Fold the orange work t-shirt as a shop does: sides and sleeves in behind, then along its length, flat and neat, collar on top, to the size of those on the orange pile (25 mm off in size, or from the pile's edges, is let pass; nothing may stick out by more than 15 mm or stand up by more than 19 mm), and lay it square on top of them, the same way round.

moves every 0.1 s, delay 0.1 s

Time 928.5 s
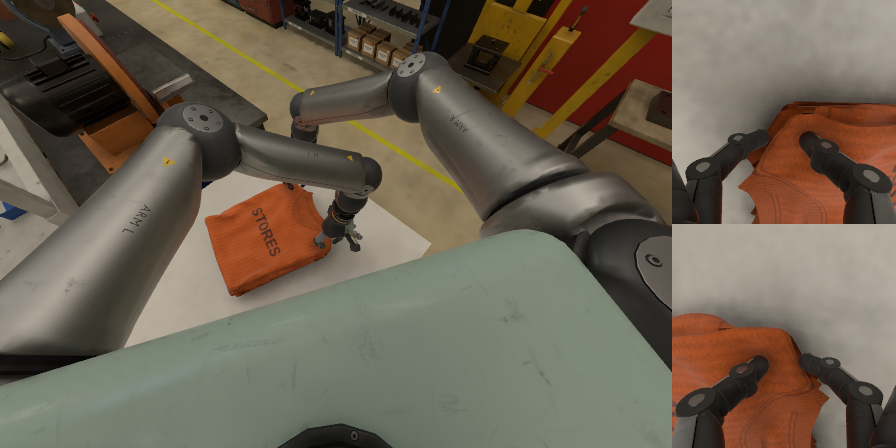C563 R468666371477597489586526544026t500477645i523603629m500521647r477603629e536557338 L496666315475596487414472457026t500523645i523398629m500479647r477397629e456555307

R499499498t500505500m500495500 L498500498t500495500m500506500
R498499498 L497500498
R497499498500500500500m500495500 L497500498t500495500m500506500
R498500497t500505500m500495500 L497501498t500495500m500506500
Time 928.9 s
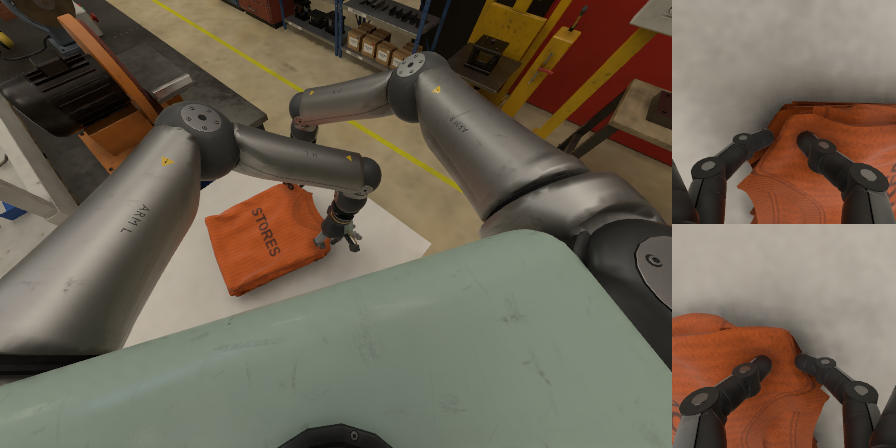C563 R467666371477597489586526544019t500480645i523603629m500517647r477603629e536557338 L495666315475596487414472457019t500520645i523398629m500484647r477397629e456555307

R498500497t500505500m500495500 L497501498t500495500m500506500
R498499498m500495500 L497501498t500495500m500506500
R498500498t500505500m500495500 L497501498t500495500m500507499
R498500498t500505500m500494500 L496501498t500499500m500507499
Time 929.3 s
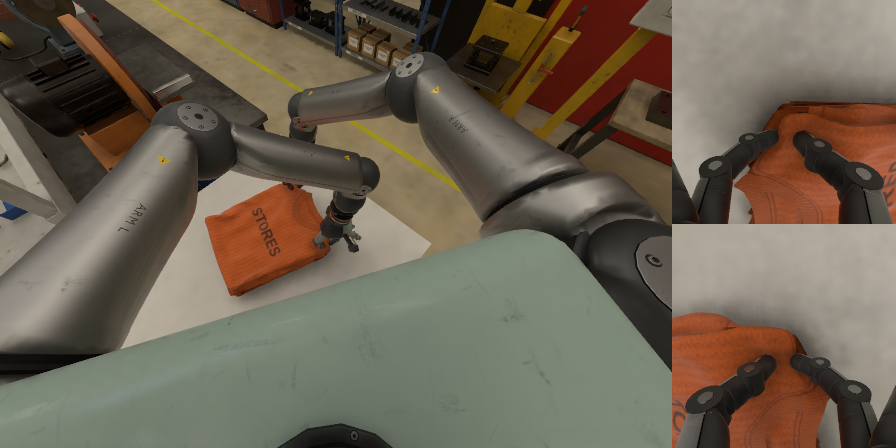C563 R466666370477597488586526544011t500484645i523603629m500513647r477603629e535557338 L494665315475596488414472457011t500517645i523398629m500488648r477397629e455555307

Rt500505500m500493499 Lm500508499
Rt500506500m500492499 L497502498m500508499
Rt500506499m500497498 Lm500508499
Rt500505499 Lm500509498
Rt500509496i500498502m500485493r500498502 Lt500494498i500501501m500510495r500501501
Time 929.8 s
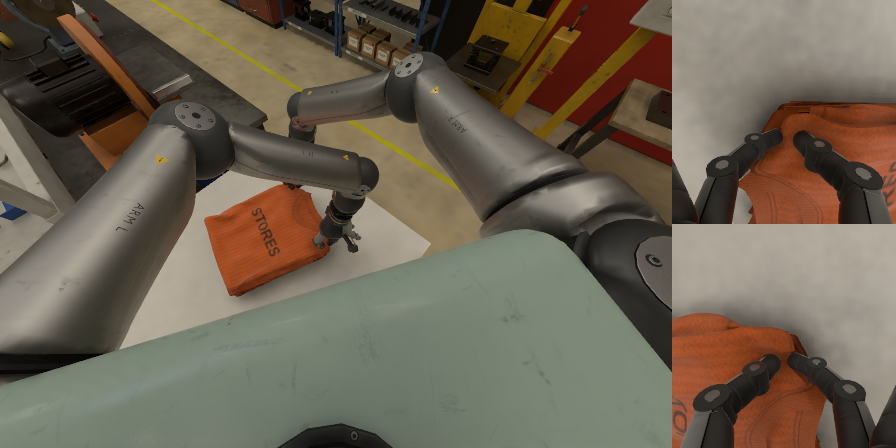C563 R466666370477597489586526544005t500489646i523603629m500511647r477603629e534557338 L494665315476596488414473457008t500517646i523398629m500492649r477397629e454554307

Rt500514493i500494505m500475488r500495505 Lt500486495i500505504m500521489r500505504
Rt500519490m500469483r500494505 Lt500480491i500506505m500529482r500506505
Ri500494505m500475486r500493505 Lt500481491i500506505m500527483r500506505
Rt500515492i500494505m500476486r500494505 Li500506505r500506505
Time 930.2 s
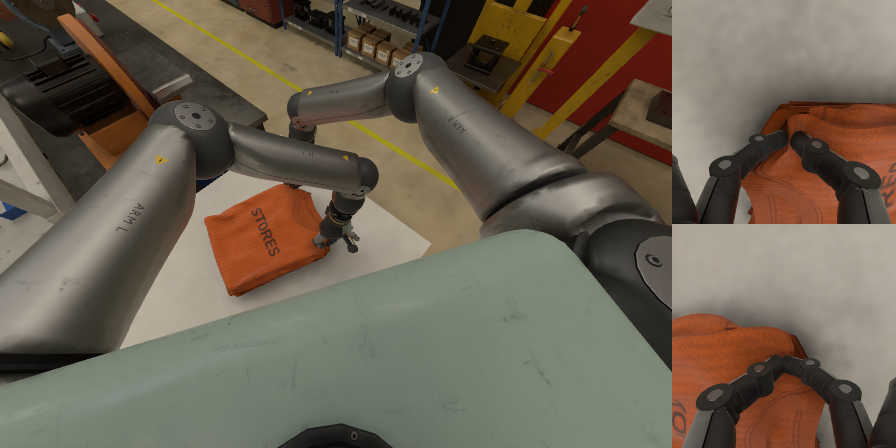C564 R466666370477597489586526544000t500493644i523598633m500504645r477598633e535557338 L494665315475596488414473457000t500514644i523402633m500497646r477402633e454555307

Ri500494505r500493505 Li500506505r500506505
Ri500493505r500493504 Li500507505r500507505
Ri500494504r500493504 Li500506504r500507505
R499500497i500497502r500493504 Lr500504503
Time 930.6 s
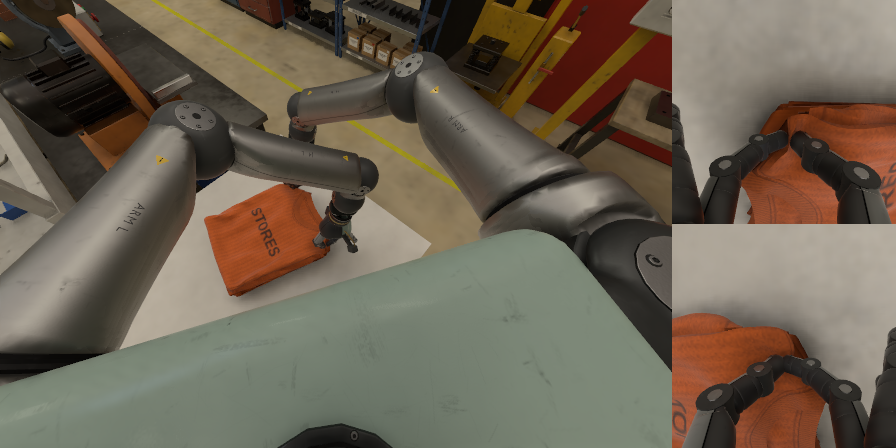C563 R466666370477597489586526544000t500493644i523591639m500504645r477589639e535557338 L494666315475596488414473457000t500514644i523409639m500497646r477409638e454555307

R498498497i500496502r500493504 L498498498i500504502r500504502
R498496497r500493504 L497496498i500504502r500501501
R498494497i500497502r500494503 L497495498i500504502r500501500
R499493498i500496502 L498493498t500487494i500505503m500520489r500503501
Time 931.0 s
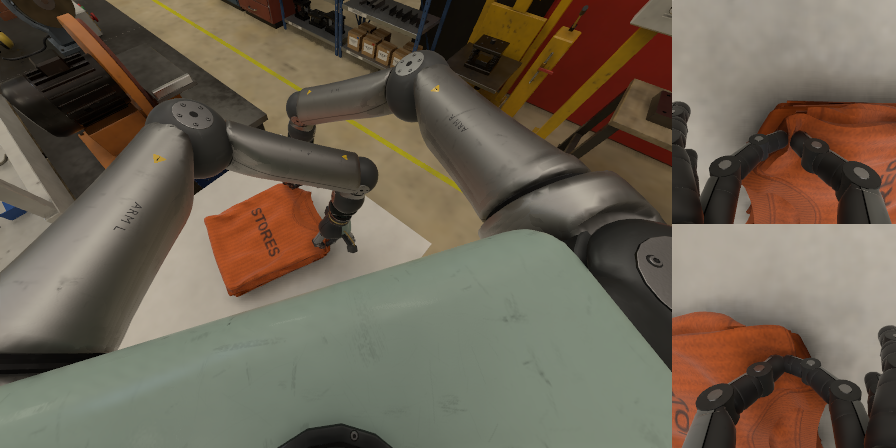C564 R466665370477597488586526544000t500493644i523586641m500504645r477581644e535556338 L493665314476596488414473457000t500514644i523415642m500497646r477412641e454554307

R499493498r500497501 L498493498t500492497i500505503m500512494r500502501
R499493498i500498501 L498494498i500504502r500505502
R499493498i500498501 L499494498i500501500r500505503
R498493498i500497501 L499494498
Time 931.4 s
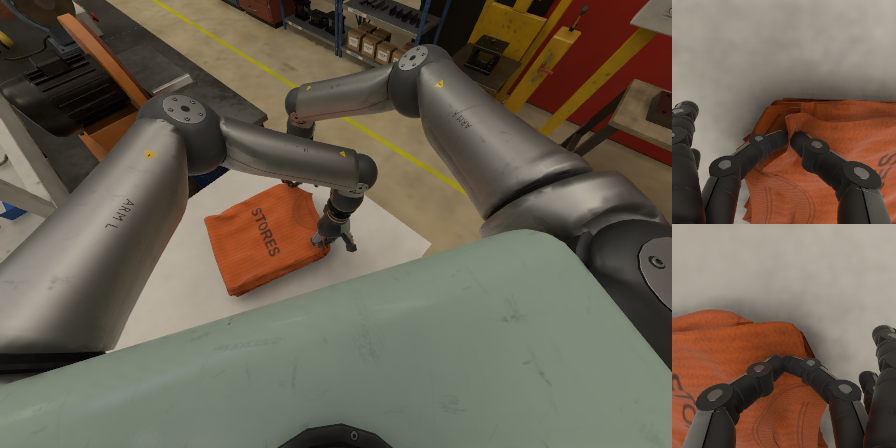C564 R465663369477597488586526544000t500493644i523583643m500504645r477578645e536555338 L493662314476596488414473457000t500515645i523420645m500496646r477417643e452552307

Ri500498501 L499496498i500501500r500504502
Ri500498501 Li500503501r500501500
Rt500509495i500494503m500483491r500494502
Rt500503498i500493503m500493497r500493503 Lr500501500
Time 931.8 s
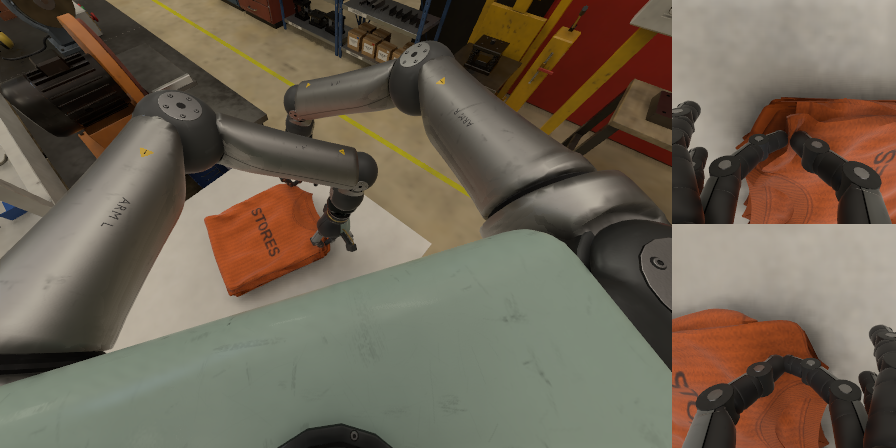C564 R465661369477597488586526544000t500493644i523580644m500504645r477577645e536554338 L493661314476596488414473457000t500515645i523421645m500496646r477421645e452552307

Rt500498500i500497501m500499500r500497501
Ri500503498r500506498 Lr500502501
R499499497t500497500i500509496m500503500r500511495
R499499495501500499500t500490500i500517491m500511501r500514493
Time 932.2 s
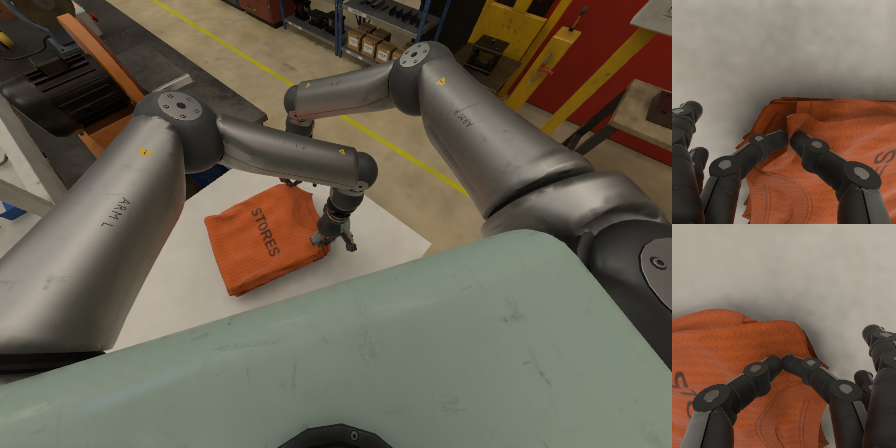C564 R465661369477597488586526544000t500490644i523577646m500505646r477576646e536554338 L493661314476596488414473457000t500515645i523422645m500496646r477422645e452552307

R498499494501500498500t500485500i500518489m500518501r500518490
R497499493501500497500t500486501i500516489m500517501r500518489
R497499494502500497500i500511491m500511500r500514490
R498499494502500497500t500496500i500508493m500504500
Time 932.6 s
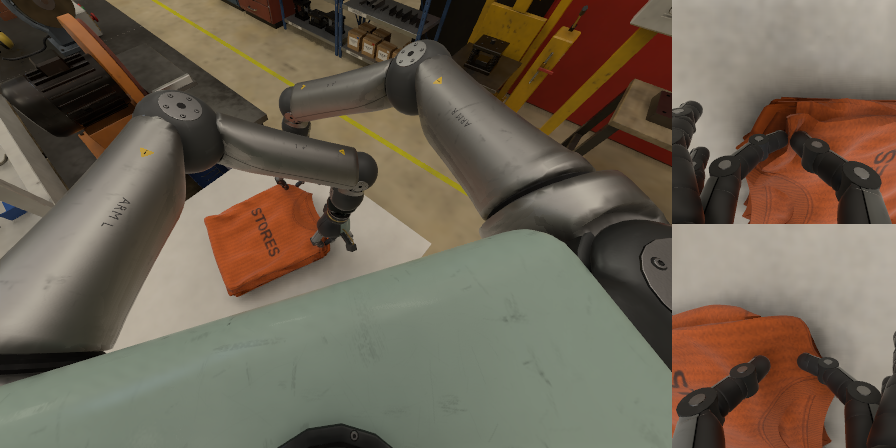C564 R464661367481598490587522544029t500476645i523598633m500523647r477598633e534553338 L493661314476596488414473457000t500515645i523422645m500496646r477422645e452552307

R498499495501500497500r500504496
R498499495501500497500i500503498
R499500497r500502498
R500501498501500498500t500501500m500499500r500504496
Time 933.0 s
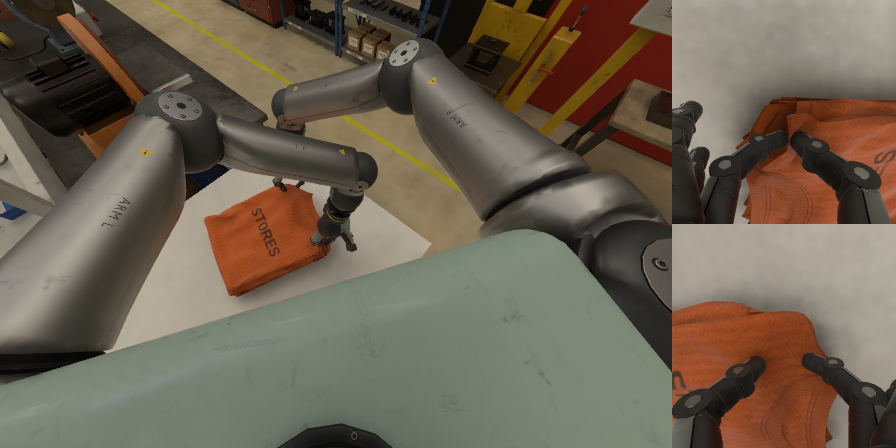C564 R463662366484598492588518544031t500475645i523604628m500524647r477599632e531552337 L493661314476596488414473457000t500515645i523422645m500496646r477422645e452552307

R500503498r500504496
R499506498
R500508499r500504496
R500507499r500504496
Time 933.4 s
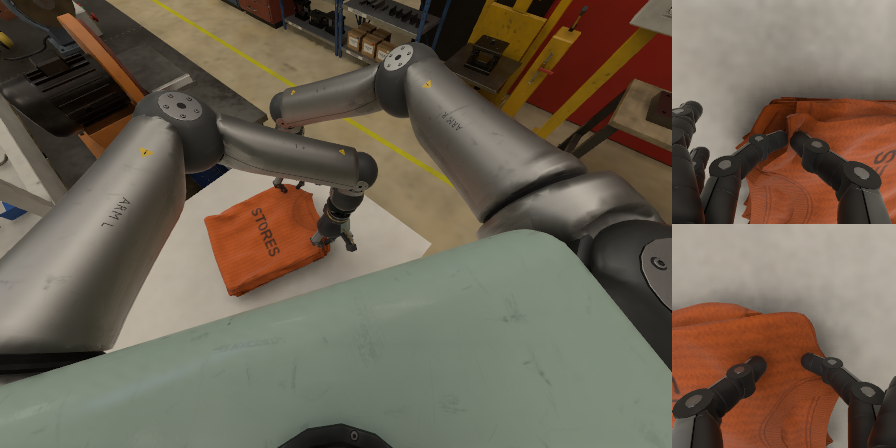C564 R463664366485599492588517545030t500475645i523603629m500523647r477599632e530553337 L493661314476596488414473457000t500515645i523422645m500496646r477422645e452552307

R500504499
R500502498
Rm500501501
hold
Rm500502501
R500502498499500502500t500500501
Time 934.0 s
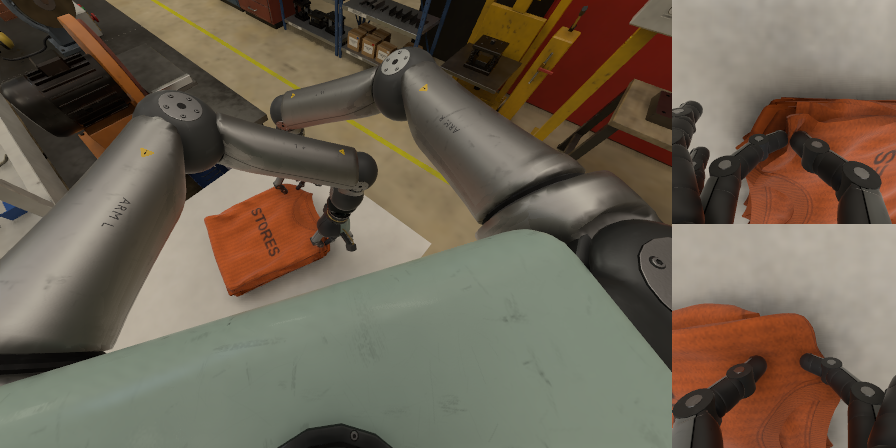C563 R463665366486599492588516545029t500475645i523603629m500522646r477599632e529554337 L493661314476596488414473457000t500515645i523422645m500496646r477422645e452552308

R500502498498500504500
R500502498498500505500m500502501
R500502498498500505500t500501500
Rm500503502
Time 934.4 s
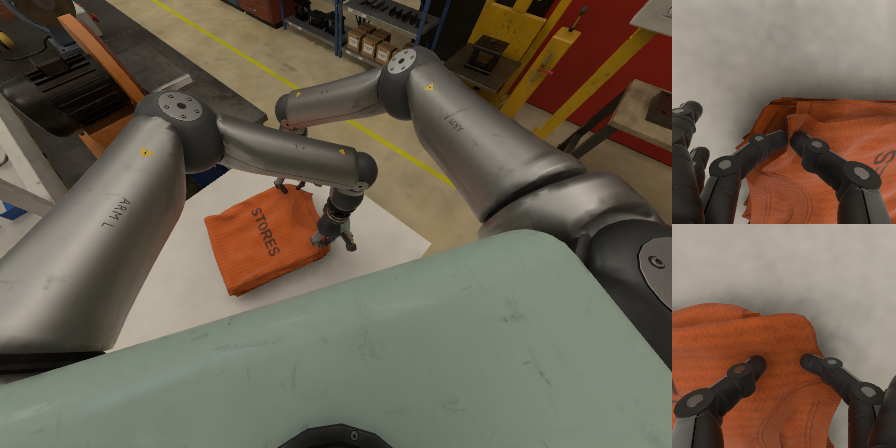C563 R463665366481598491587521544030t500475645i523603629m500522646r477599632e532555337 L493661314476596488414473457000t500515645i523422645m500496646r477422645e452552308

R499502498499500502500 L499499499
hold
Rm500504502
Rt500502500m500502502r500503497
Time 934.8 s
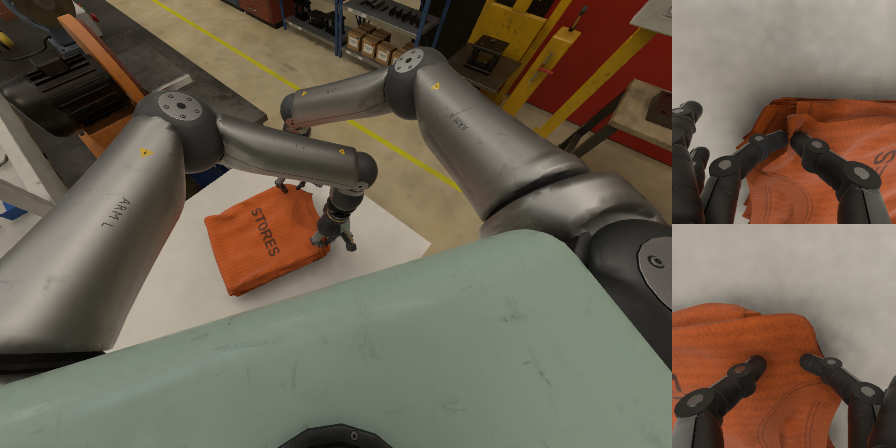C563 R463664366479597490587524544029t500475645i523603629m500522646r477599632e534555338 L493661314476596488414473457000t500515645i523422645m500496646r477422645e452552308

R498502497t500506500m500497501
R497503497499500501500m500496501
R497503497498500503500t500506500
R497502496498500504500t500506499m500496500r500504496
R497502496498499504500t500506499m500496500
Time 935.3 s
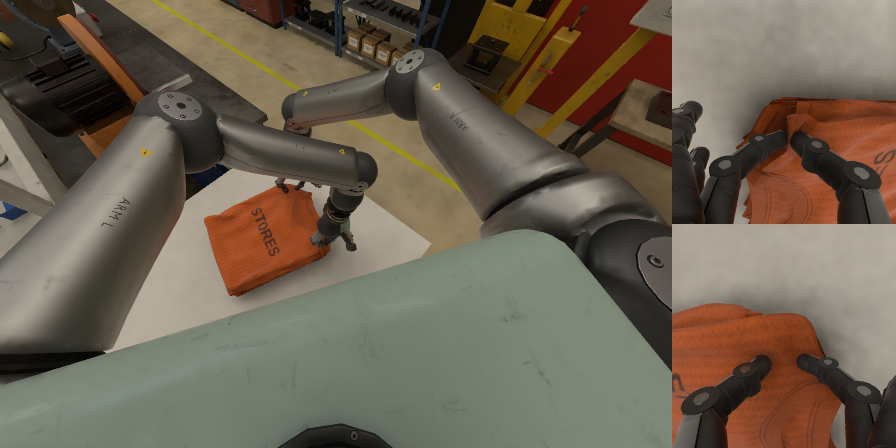C563 R463664366476597488586526543020t500481645i523603629m500519646r477598633e535556338 L493661314476596488414473457000t500515645i523422645m500496646r477422645e452552308

R497503496497499505500t500506500
R498502497497500506500t500505500m500497501
R498501497497500506500t500505500m500497501
R498501497498500505500t500506499
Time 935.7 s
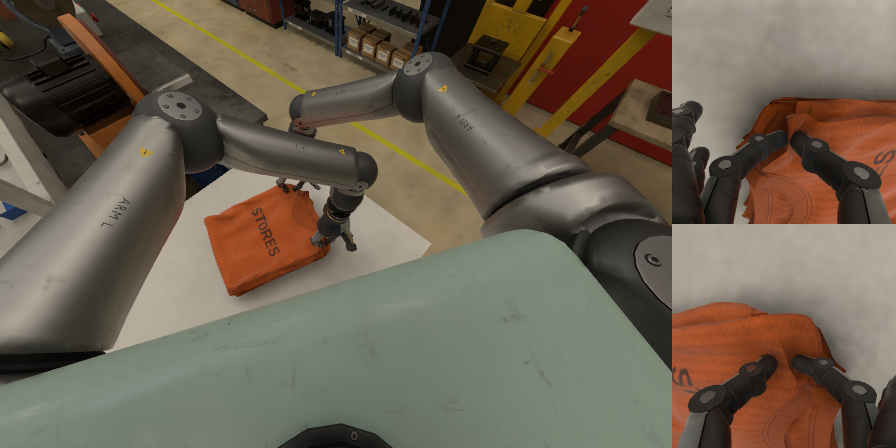C563 R462665366469594484584535542010t500486645i523603629m500514646r477598633e539558339 L493661314476596488414473457000t500515645i523422645m500496646r477422645e451552308

R497501497t500506500m500497501
R497501497499500501500t500506500m500497501
R497500496t500506500m500496501
Rt500507499m500495500
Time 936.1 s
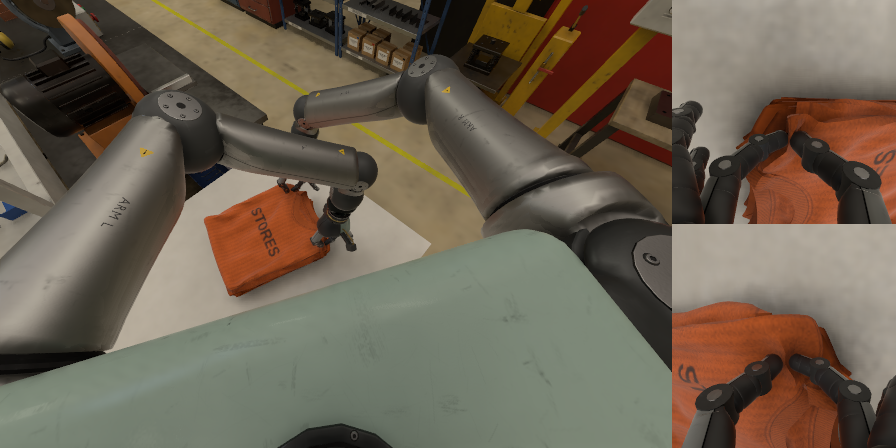C563 R461664365467593483583537542004t500491646i523603629m500512647r477598633e540558339 L493661314476596488414473457000t500515645i523422645m500496646r477422645e451552308

R498501497t500507499m500500499
Rt500508496i500499501m500490496r500504497
Rt500514493i500496503m500479491r500501499
Rt500520488i500493506m500469484r500497502
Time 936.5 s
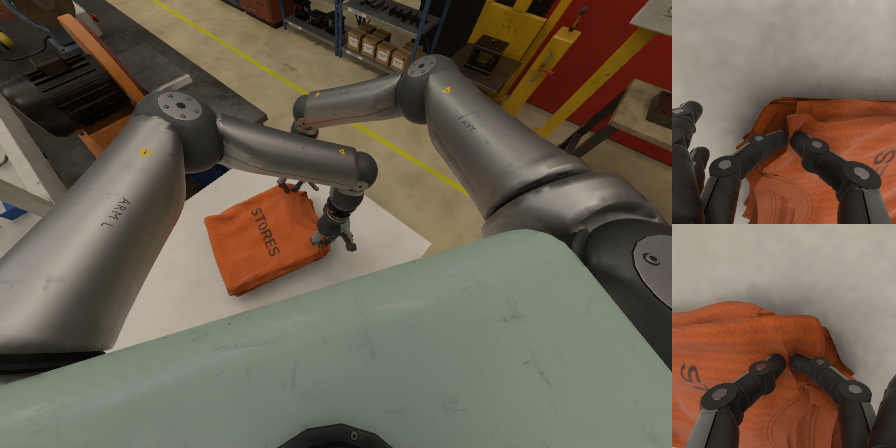C563 R461664365466593483583537542002t500493646i523602629m500513647r477599632e540558339 L493661314476596488414473457000t500515645i523422645m500496646r477422645e451552308

Ri500494505r500493505
Ri500494505r500494505
Ri500494505r500493505
Ri500493505r500493504
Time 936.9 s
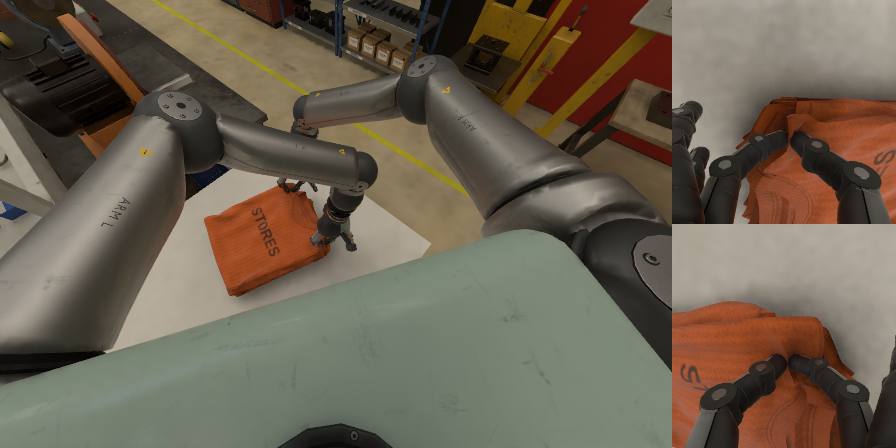C564 R461665365466593483583537542000t500494645i523595636m500511646r477594636e540558339 L493661314476596488414473457000t500515645i523422645m500496646r477422645e452552307

Rr500494504
Rr500494504
Rr500493504
R499497498r500496502 L499496499
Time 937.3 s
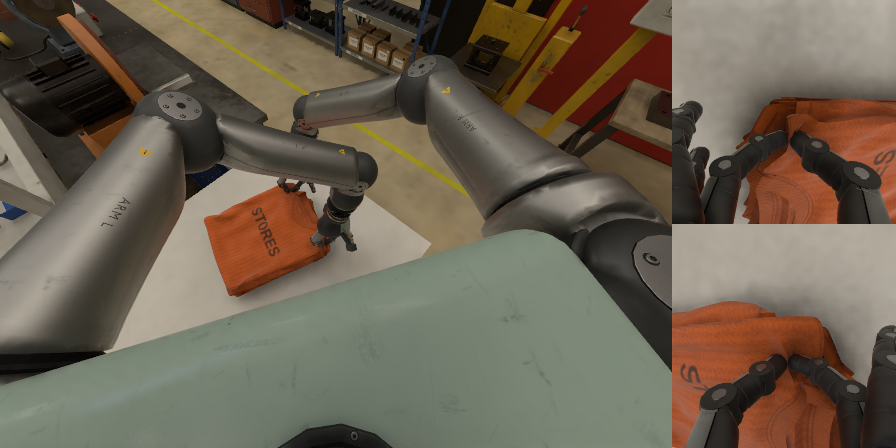C564 R461665365466593483583538542000t500494645i523586642m500511646r477586642e540558339 L493661314476596488414473457000t500515645i523422645m500496646r477422645e452552307

R499492497 L499491499501500499500e496493501
R499488498500500499500r500498501 L499488500502500497500e491489502
R500485498 L499487500502500497500
R499483498501500499500r500497501 L498485499501499497500e490485501
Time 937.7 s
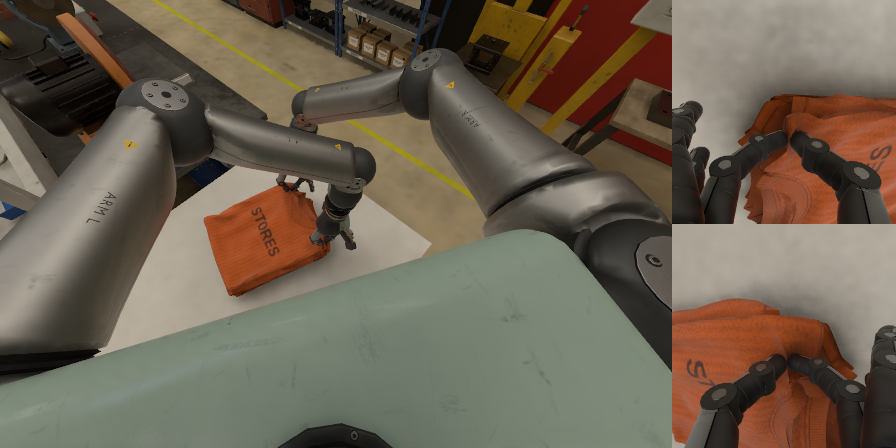C564 R461661365467593483583537542000t500494645i523586642m500511646r477582643e540557339 L493657314478597489413476457000t500515645i523422645m500496646r477422645e450549308

R499484498 L498485498501499498500e494481500
R499483499 L497485499501500498500e495481499
R499482498r500498501 L497484498
R498481498 L497483498501500498500
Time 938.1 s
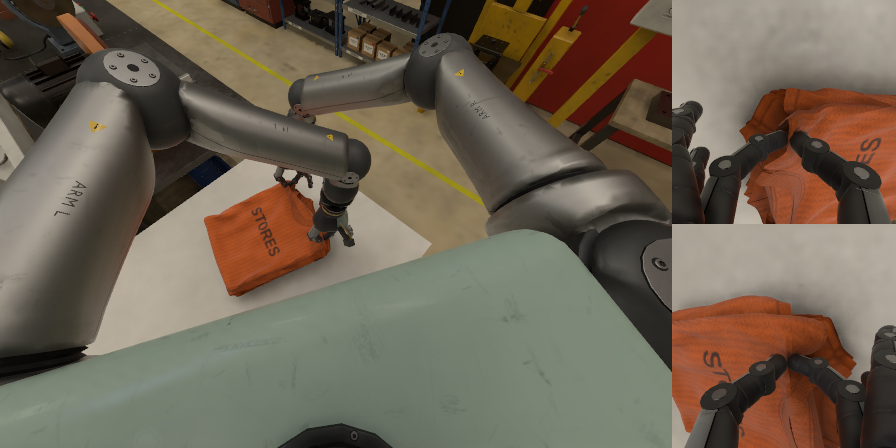C564 R461654364468593484583536542000t500494645i523586642m500511646r477579644e542552340 L492651314481598491413479456000t500515645i523422645m500496646r477422645e447541308

R497482497 L496484497501500498500
R496483496 L495484497
R495483497500500501500 L495485496500500499500
R495484496 L495486496501500498500e489488498
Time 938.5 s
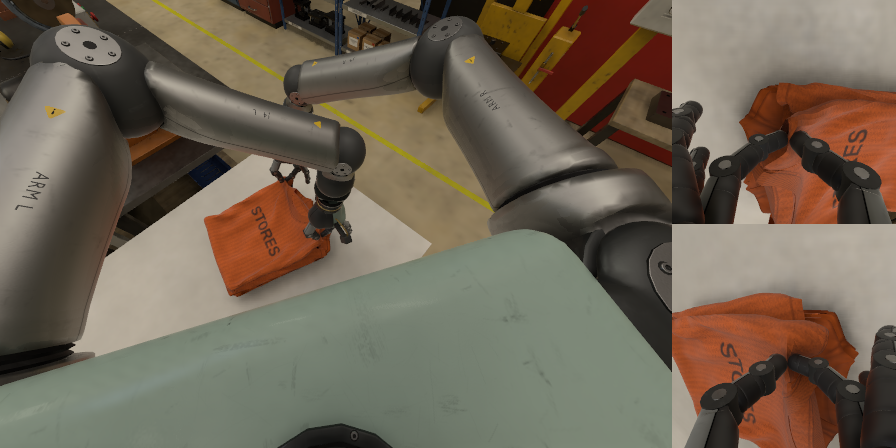C564 R459646364467593484583537542000t500494645i523586642m500511646r477578645e543546340 L490643313484598492412482456000t500515645i523422645m500496646r477422645e441535307

R496486496 L495486496e492484497
R495487496 L495488496501500499500e494485497
R496489496499500500500 L495490496500500499500e494487497
R497492497 L497493497e496491498
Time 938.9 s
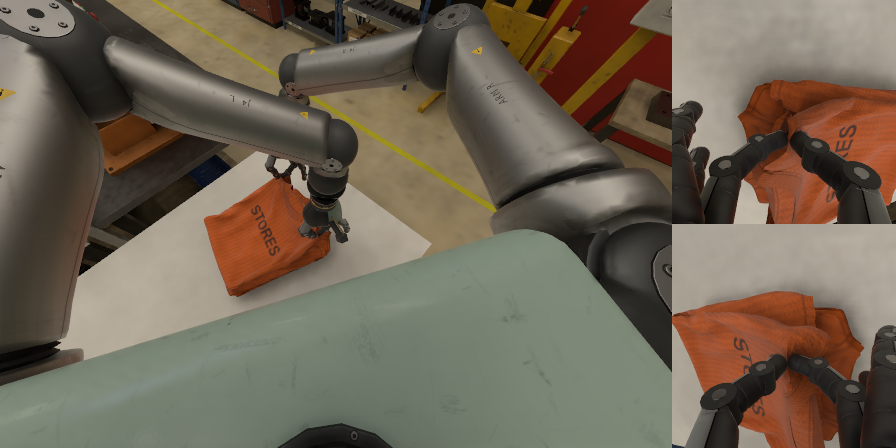C564 R458641363467593484583537542000t500494645i523586642m500511646r477578645e543544340 L489639312485599493412484455000t500515645i523422645m500496646r477422645e438530306

hold
hold
hold
hold
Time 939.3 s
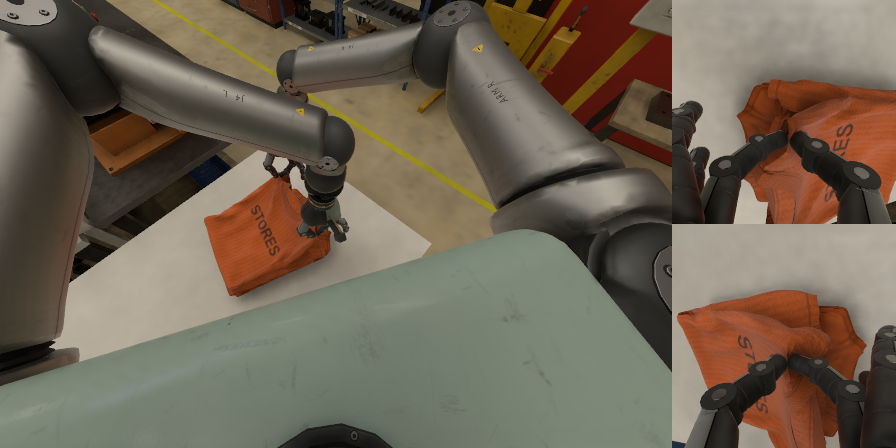C564 R457640363467593483583537542000t500494645i523586642m500511646r477578645e543543340 L488638312486599493412484456000t500515645i523422645m500496646r477422645e437528306

hold
hold
R497492497 L497492497501500499500
R495485496500500501500 L494485496
R492481495 L491480494501500498500
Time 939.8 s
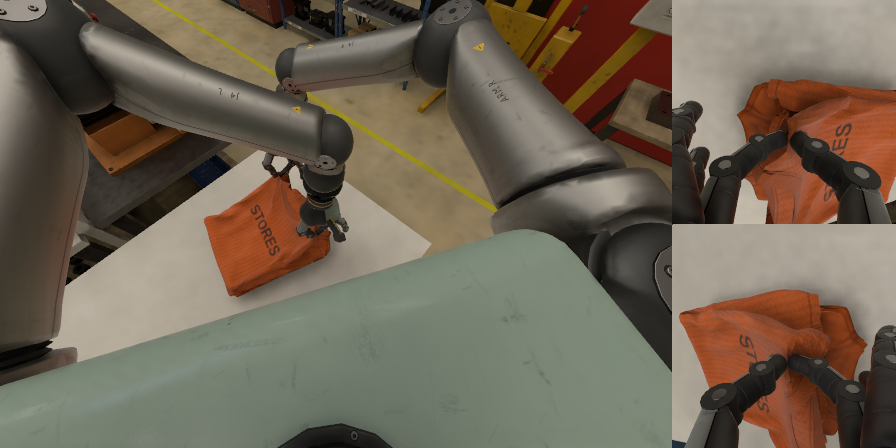C564 R456638362467593483583538542000t500494645i523586642m500511646r477578645e543543340 L487636312487599493412485456000t500515645i523422645m500496646r477422645e436527305

R491480494 L489478493501500498500
R489479493 L488477493501500498500
R489478492500500501500 L487477493501500498500
R488478492499500501500 L486476492501500498500
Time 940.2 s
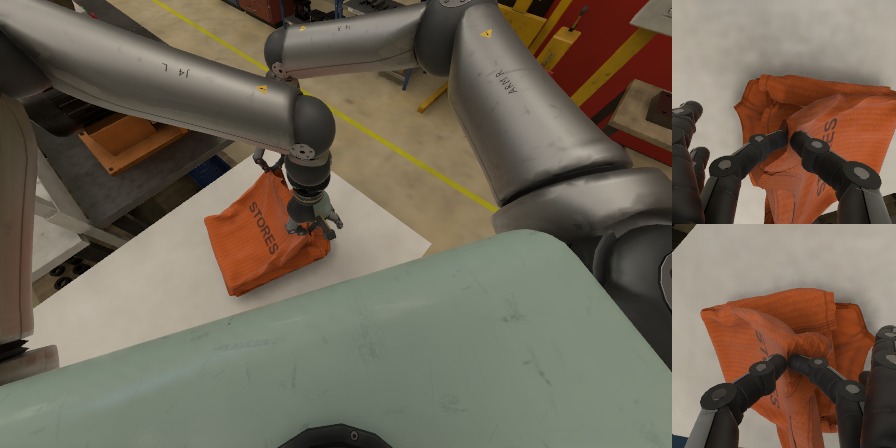C564 R452628360465592483582538542000t500494645i523586642m500511646r477578645e542537339 L482625309490599495411489455000t500514645i523422645m500496646r477422645e426519302

R487477492499500501500 L486476491501500498500m500513494e477484488
R485476491 L484476490501500498500e475484486
R484477489500500501500 L483476489501500498500e473484484
R484478490 L482477490501500498500
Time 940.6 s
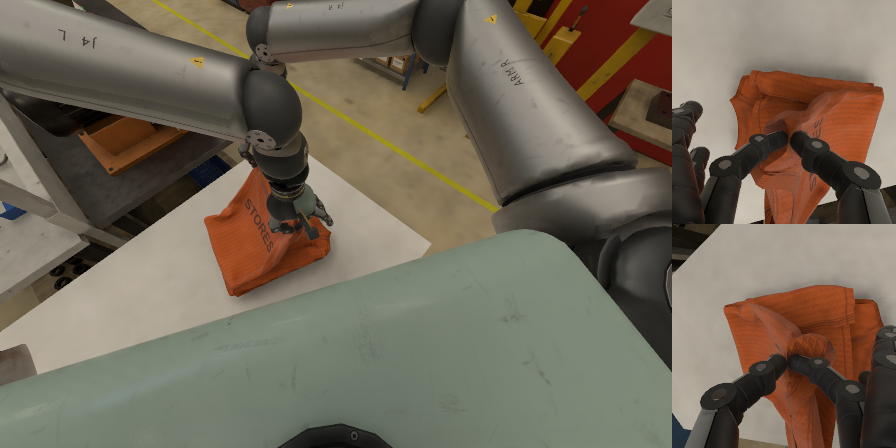C564 R446620357464592482582540541000t500494645i523586642m500511646r477578645e539534338 L476616306493600497411492455000t500515645i523422645m500496646r477422645e418514297

R484480490499500501500 L482479490501500498500
R483481490 L482480489501500498500
R483483491 L481481490501500498500
R484484490500500501500 L482483490501500498500
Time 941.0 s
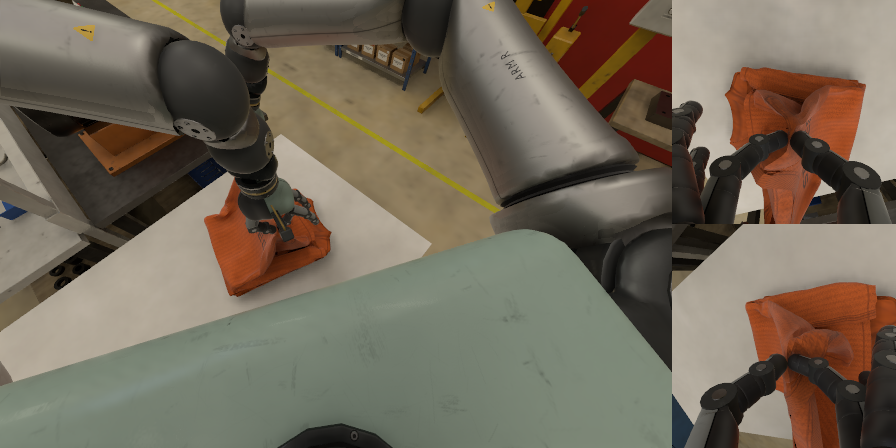C564 R439611354463591482582541541000t500494645i523586642m500511646r477578645e535530337 L469607302497600499411497455000t500515645i523422645m500497646r477422645e406508290

R486486490 L483485490
R487487491 L485487491500500499500
R489489493500500501500 L488489492500500498500
R494494495 L493494495
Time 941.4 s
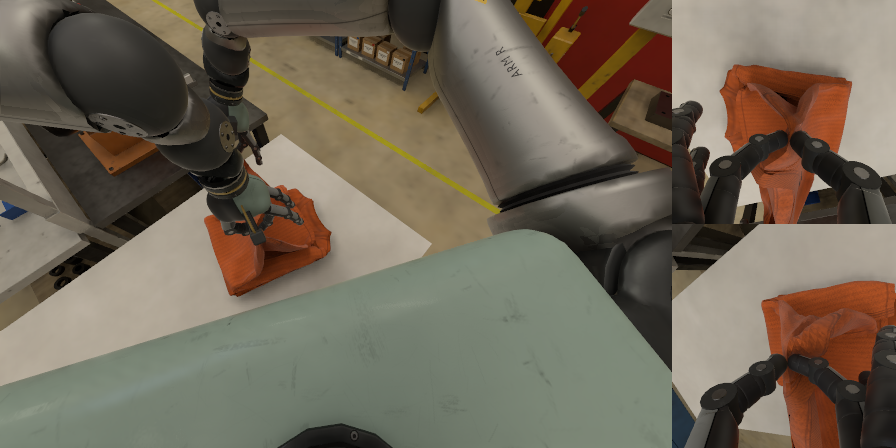C563 R432606350463591482581542541000t500494645i523586642m500511646r477578645e530527335 L461601299500600500411499455000t500515645i523422645m500497646r477422645e396506282

R499498498 L499498498
L502499500500500501500
hold
L502499499
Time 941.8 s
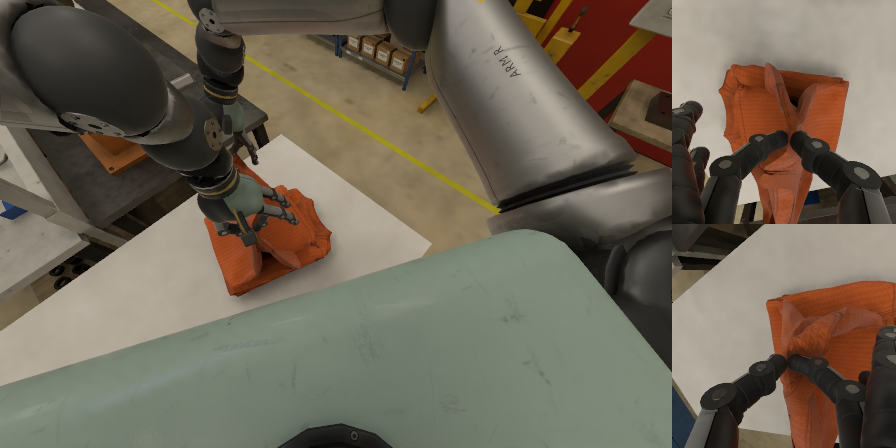C563 R431605350462591481581542541000t500494645i523586642m500511646r477578645e529527334 L460600298500600500411500455000t500515645i523422645m500497646r477422645e393506279

hold
R502499498 L501499498
L502499498
hold
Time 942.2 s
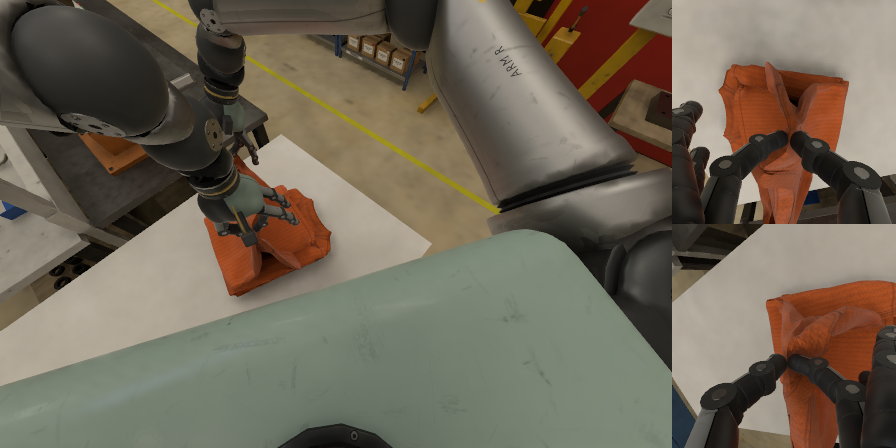C563 R432605350462591481581542541000t500494645i523587642m500511646r477578645e529527334 L460600298500600500411500455000t500515645i523422645m500497646r477422645e393506279

hold
R502499499
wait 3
R503499500 B500500501
R504499501 L503499500 B500500503
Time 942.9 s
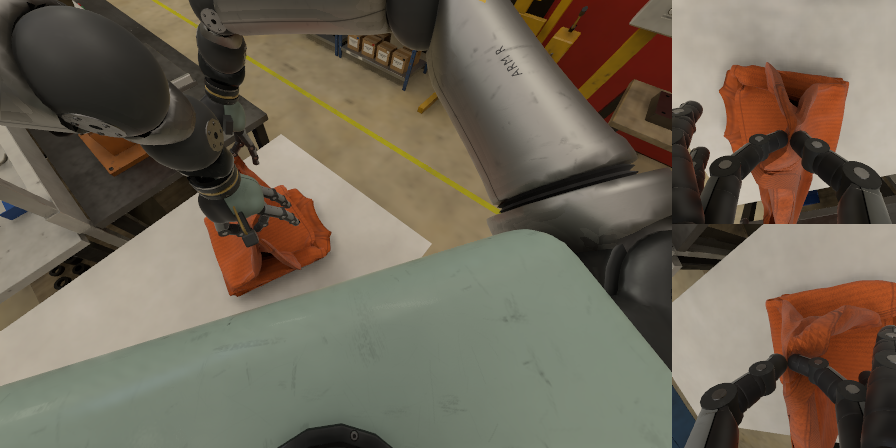C563 R432605350462591481581542541000t500494645i523587642m500511646r477578645e529527334 L460600298500600500411500455000t500515645i523422645m500497646r477422645e393506279

R505499502500501500500 L504499501500501500500 B499500504
R506499503 L504499502e503498501 B499500506
R508499503500502500500 L505499502500502500500e504498502 B499500508
R509499504500502500500 L505499502e504500504 B499500509
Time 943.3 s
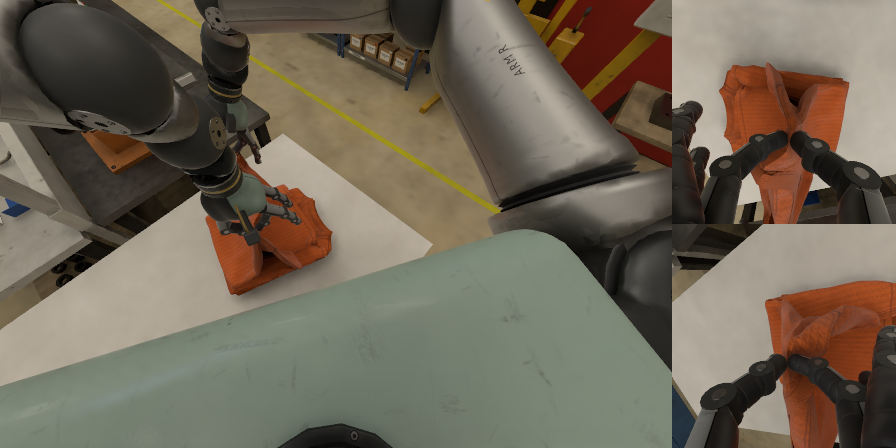C564 R433605351462591482581542540000t500494645i523587642m500511646r477578645e531527335 L461600299500600500410500456000t500515645i523422645m500497646r477422645e394505280

R510499505500502500500 L506500503500502500500e505500505 B498499510
R511499506500502500500 L507500504501502500500 B498499512
R513499506500503500500 L508499505501503500500 B498500513
R514499507500503500500 L508498505500503500500 B498500514
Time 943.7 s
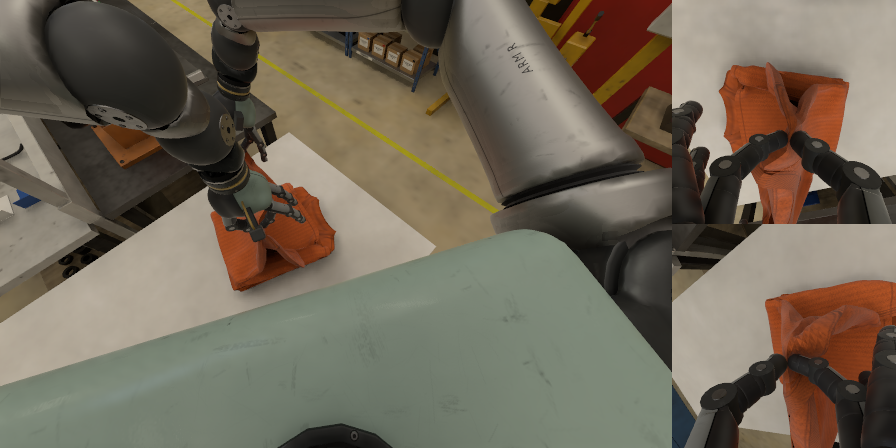C563 R437605353462591483583542537000t500494645i523587642m500511646r477578645e535527336 L464601300500600500409500459000t500515645i523422645m500497646r477422645e397505281

R514499508500503500500 L508499505500503500500 B498500516
R516499509500503500500 L510499506500503500500 B498499518
R517499509500504500500 L511500506500504500500 B498499518
R518499510500504500500 L511500506500504500500 B497500519
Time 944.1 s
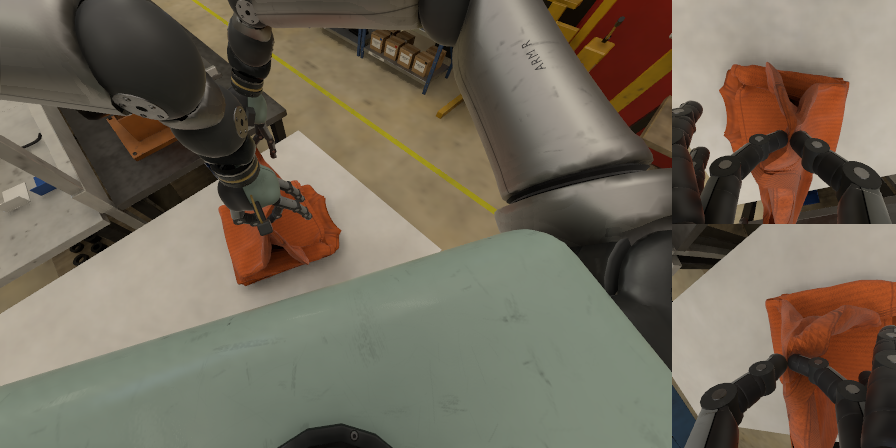C563 R443605357461591485584542533000t500494645i523587641m500511646r477578645e541527337 L467600303500600500407500463000t500515645i523422645m500497646r477422645e400505284

R520499510500504500500 L512499506500504500500 B497500520
R520499509500504500500 L511499506500504500500 B497499521
R520498509500504500500 L512499506501505500500 B497499522
R522499510500504500500 L513499507501505500500 B497500523
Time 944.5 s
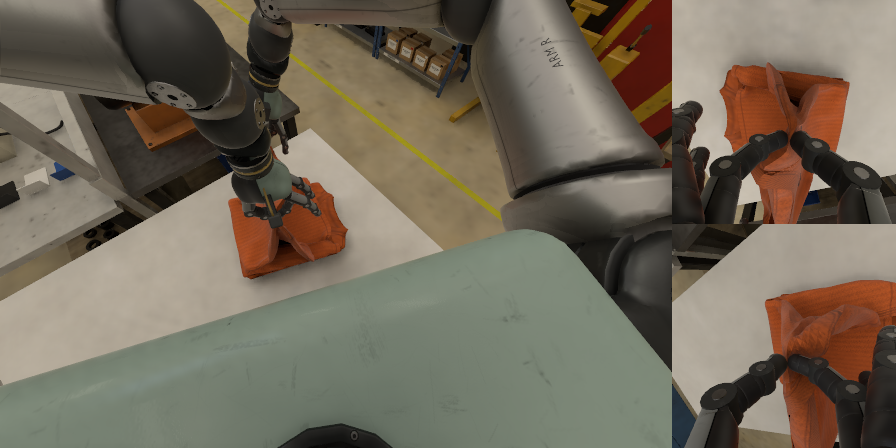C563 R452605363460591487586542527000t500494645i523587641m500511646r477578645e549527339 L472600307500600500405500470000t500515645i523422645m500497646r477422645e406505287

R523499510500505500500 L513499506500504500500 B497500523
R522499509500505500500 L513500506500504500500 B497499523
R523499509500505500500 L514500506500505500500 B497499524
R524499509500505500500 L514499507500505500500 B497499525
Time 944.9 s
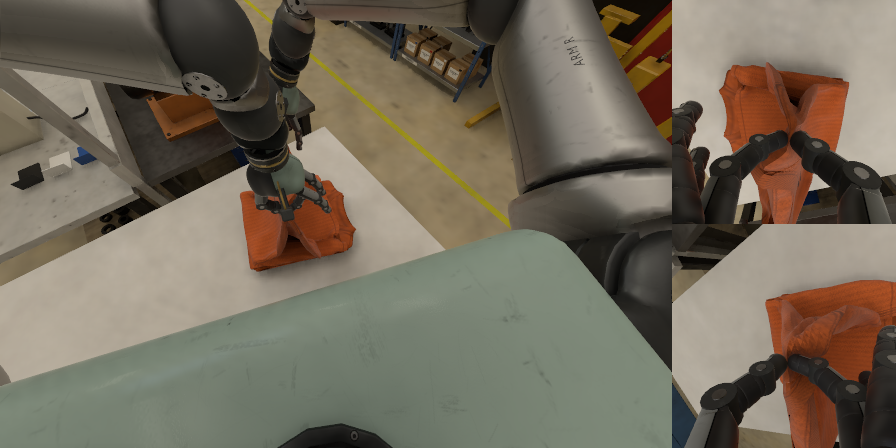C564 R460605367459591490588542522000t500494645i523587641m500511646r477578645e557528339 L477600310500600500403500476000t500515645i523422645m500497646r477422645e410505290

R524499509500505500500 L514499506500505500500 B496499525
R524499507500505500500 L514499505501505500500e514498504 B496499524
R524499507500505500500 L514499505501505500500e514498504 B497500524
R524499506500504500500 L514499505500505500500e514499505 B497500525
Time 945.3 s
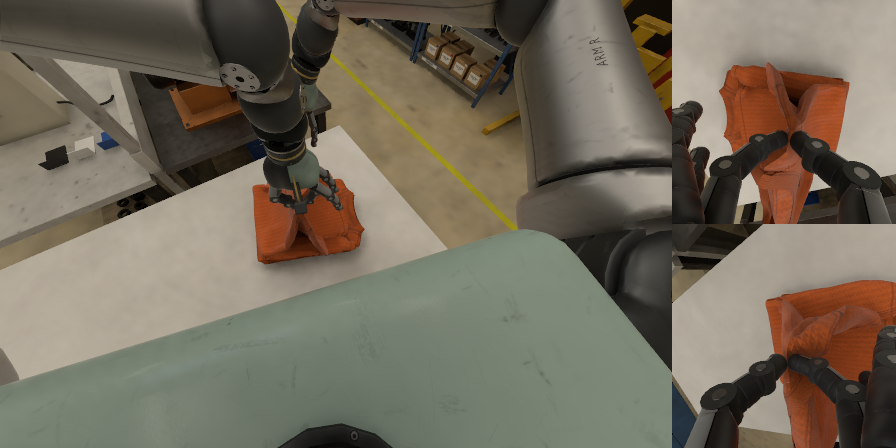C564 R471605371458590493589543515000t500494645i523587641m500511646r477578645e566528338 L483600313500600500401500483000t500515645i523422645m500497646r477422645e417504292

R523499507500504499500 L513499505500505499500e514501505 B496499525
R523500506500505499500 L513500505500504499500e513501504 B496499524
R524499505501505500500 L514499504500505500500 B497500523
R523498505501504500500 L514499503500505500500 B497500522
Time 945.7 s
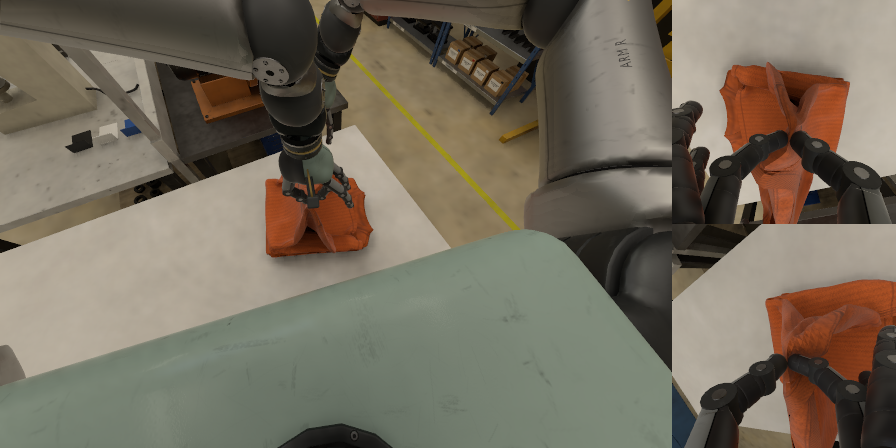C564 R481605374458591496590542508000t500494645i523587641m500511646r477578645e575528337 L489600316500600500400500490000t500515645i523422645m500497646r477422645e423504294

R521498504500504500500 L513499503501504500500 B497499522
R520499503500504500500 L512499503501504500500 B497499522
R521499503500504500500 L512499503500504500500 B497499521
R520499503500504500500 L511500502500504500500 B498500520
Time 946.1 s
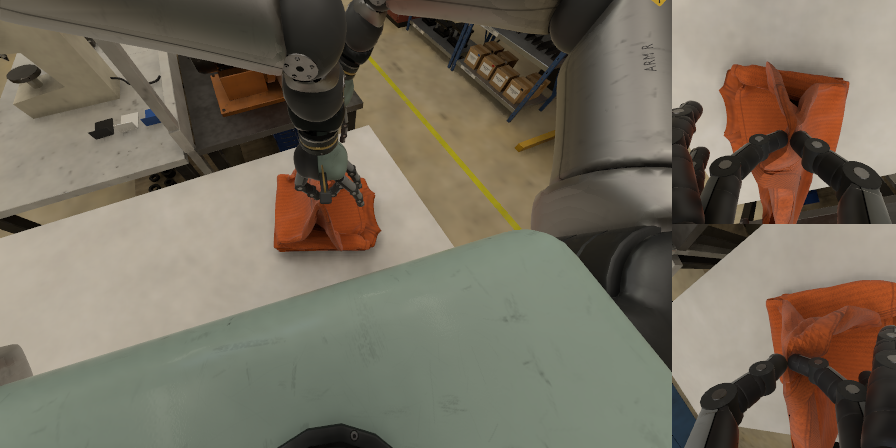C564 R491605377458591499590542503000t500494645i523587641m500511646r477578645e583529335 L495600318500600500400500497000t500515645i523422645m500497646r477422645e429503295

R518499502500504500500 L510500501500504499500 B498500519
R517499502500504500500 L510499501500503499500 B498500518
R516499501500504499500 L509499501500503500500 B497499516
R515499500500503499500 L509499500500503500500 B498499515
